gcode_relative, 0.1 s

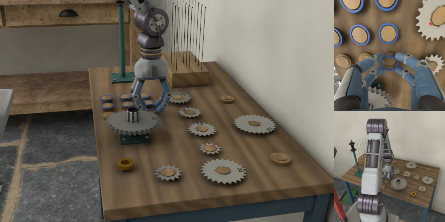R 796 126 32, 0 0 -100, 100 -3 0, 26, tips 19 -21 146, 18 21 146, -18 21 146, -18 -21 146. Base. Camera 598 -937 519, 20 88 -42, 98 -22 1

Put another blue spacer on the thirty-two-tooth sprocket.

G91 G1 X-7.7 Y-13.7 Z11.9 A0.5 B0.0 C0.0 S10.6
